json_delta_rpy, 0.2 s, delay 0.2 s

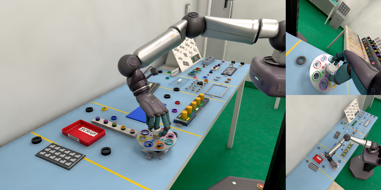R 504 292 89, 1 0 -100, -86 52 -1, 37, tips 15 21 125, 24 73 126, 6 73 125, -10 40 65, -21 39 58. Base. Camera 420 962 517, 18 -90 -41, -98 -19 0

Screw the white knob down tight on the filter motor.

{"arm": {"position": {"x": -1.1, "y": -0.2, "z": 0.4}, "rotation": {"roll": -0.2, "pitch": 0.1, "yaw": 24.9}, "grip": 0.39}}
